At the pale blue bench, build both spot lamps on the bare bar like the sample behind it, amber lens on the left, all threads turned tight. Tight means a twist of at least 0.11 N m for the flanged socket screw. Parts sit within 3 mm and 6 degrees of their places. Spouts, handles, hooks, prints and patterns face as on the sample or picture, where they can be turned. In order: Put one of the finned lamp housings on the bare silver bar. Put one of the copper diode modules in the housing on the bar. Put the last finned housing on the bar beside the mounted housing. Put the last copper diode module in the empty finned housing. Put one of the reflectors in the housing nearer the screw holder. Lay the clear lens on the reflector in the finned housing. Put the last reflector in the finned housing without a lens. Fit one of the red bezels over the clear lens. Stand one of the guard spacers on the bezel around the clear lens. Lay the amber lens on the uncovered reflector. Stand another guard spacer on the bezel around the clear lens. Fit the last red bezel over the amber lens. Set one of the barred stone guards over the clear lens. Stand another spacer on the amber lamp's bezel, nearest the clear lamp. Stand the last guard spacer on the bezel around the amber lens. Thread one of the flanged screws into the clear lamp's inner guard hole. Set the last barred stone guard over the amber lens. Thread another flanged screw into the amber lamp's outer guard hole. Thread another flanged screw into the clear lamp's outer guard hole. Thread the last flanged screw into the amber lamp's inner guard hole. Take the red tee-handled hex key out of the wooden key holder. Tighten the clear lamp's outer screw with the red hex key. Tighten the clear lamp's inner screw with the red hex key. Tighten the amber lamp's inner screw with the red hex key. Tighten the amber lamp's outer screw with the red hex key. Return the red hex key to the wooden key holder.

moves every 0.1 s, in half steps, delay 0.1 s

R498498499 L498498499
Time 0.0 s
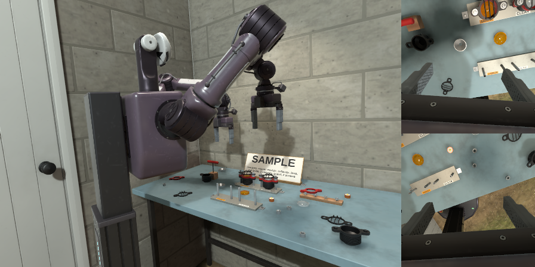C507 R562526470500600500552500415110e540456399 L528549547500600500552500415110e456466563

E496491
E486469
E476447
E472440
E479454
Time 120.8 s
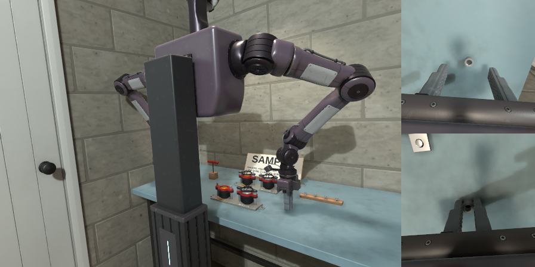C507 R583609474500600499567500574017e619490429 L442598575500600500433500426065e406465553

R499476499e507484496
R493458504e508478500
R483446508e507480502
R465448518e505490517
R448456529e499502544
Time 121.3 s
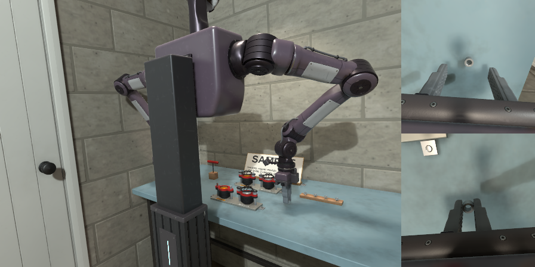C507 R580599475500600500567500574017e620486430 L442598574500600500433500426065e406465553

R433458539e495508566
R421456544e487514582
R417456545e480516588
R417458545e471516593
R416468544e463516596
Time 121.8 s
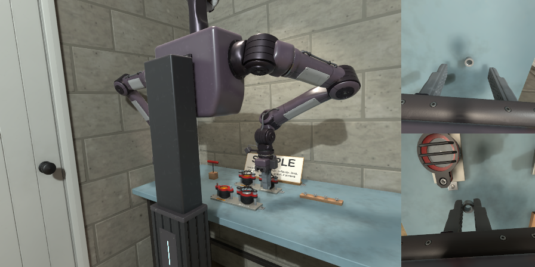C507 R560587487500600500567500574017e616490452 L442598575500600500433500426065e406465553

R413476547e452508605
R411484548501500501500e442482617
R414492548e435476610
R426498540
R440500532500500500500e445500558
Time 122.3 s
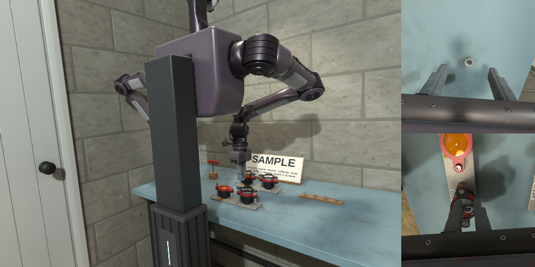C507 R536583501500600500567500574017e600488479 L442598575500600500433500426065e406465552

R461498519e461486543
R478498509e476486527
R491500502e489492512
Re496498504
hold
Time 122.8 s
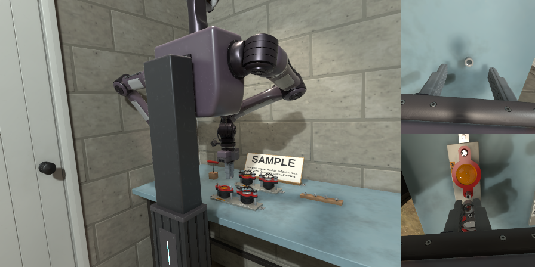C507 R528583505500600500567500574017e594486486 L442598575500600500433500426065e406465553

R500498497
R500500497 L500500497501500499471
R500514497 L497508497
R500528497 L496520496
R500534497 L496540496
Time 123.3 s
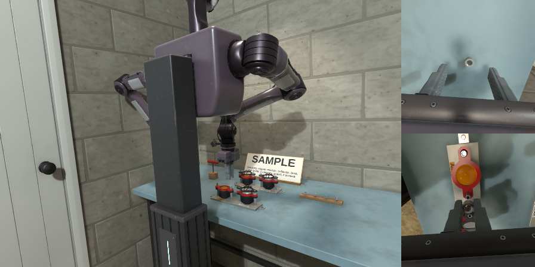C507 R528585505500600500567500574017e593488485 L441599574500600500433500426059e407466554

R501532499 L500554497
R500526497 L500544497
R500518497 L500522497
R500514497 L499508496500500500500
R500514497
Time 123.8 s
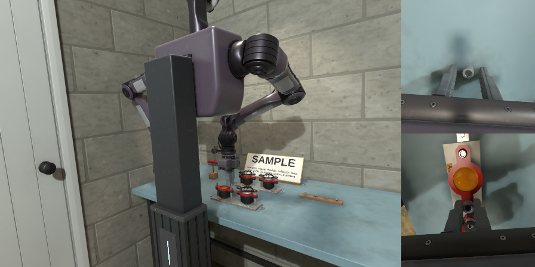C507 R528593505500600500567500574016e592492484 L441610574500600500433500426036e414471560

R500512497
R500508497
hold
hold
hold
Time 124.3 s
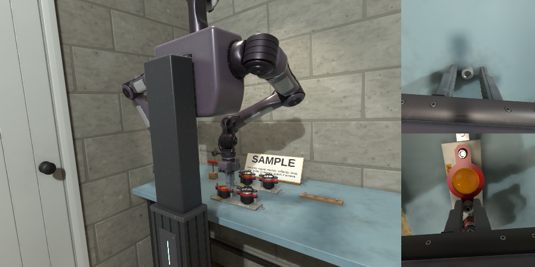C507 R528595505500600500567500574016e592493484 L441610574500600500433500426036e414471560

R500500497500500500511 L500498497500500500477
hold
hold
hold
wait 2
R500492497 L500490497
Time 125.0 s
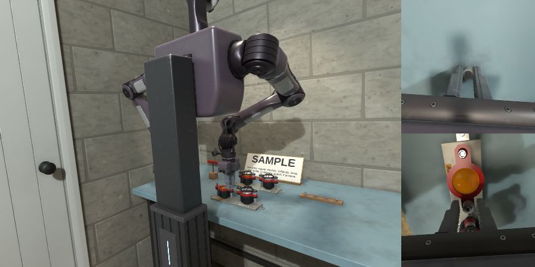C507 R528595505500600500567500574027e592493484 L441610574500600500433500426016e414471560

R500482497 L500480497
R500470497 L504466496
R500458497 L513452488
R504462496501498499500 L527450476
R512478495501496499500 L547460460
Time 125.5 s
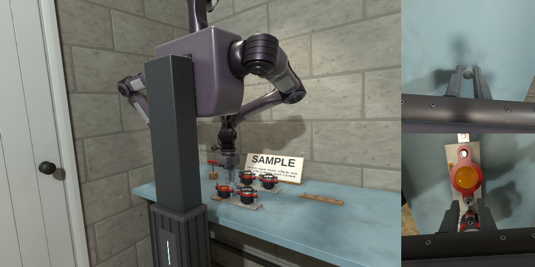C507 R529587505500600500566500575027e594489485 L444600572500600500433500426016e408466555

R527492491500492500500 L565470449
R549496488500488500500e534476480 L577472441
R570498482500482500500e548468467 L584472435
R589500476500476500500e558466450 L585472433
R598500474500472500500e561462439 L581472432
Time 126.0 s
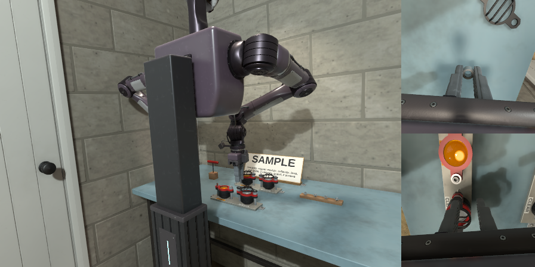C507 R541586502500600500557500582027e601484480 L462593558500600500433500426016e410467557

R599500472500472500500e557460435 L581470432
R600500474500472500500e550460433 L583472433
R600500474500470500500 L583474433
R600498474500470500500e538472423 L583474433
R600498474500472500500e534488412 L584478432e610552544
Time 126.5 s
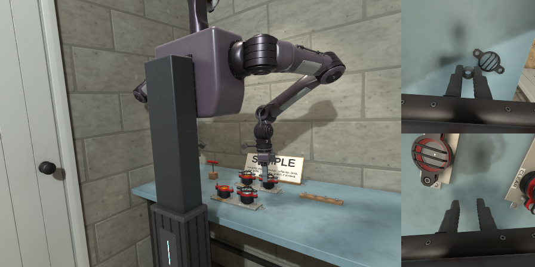C507 R572586495500600500530500595027e618472457 L488585538500600500433500426016e431478571

R602500475500472500500e527500408 L584486432e624558533
R600500474500472500500e518498416 L583492430e636554522
R602500472500470500500e511498423 L580496436e634546508
R600498474500470500500e506494435 L569498443e618538496
R598502474501472499500e503498446 L552500456e590524492
